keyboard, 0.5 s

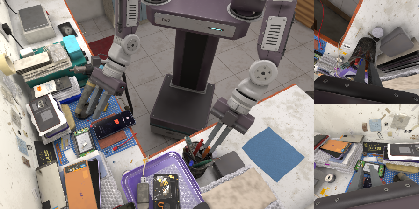R -219 618 390, -46 64 -61, -80 0 60, 20. L 162 621 271, -42 79 -44, 78 6 -63, 11. Camera 757, 0 82 57, 100 0 0

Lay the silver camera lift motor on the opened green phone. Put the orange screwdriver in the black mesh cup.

L> z15
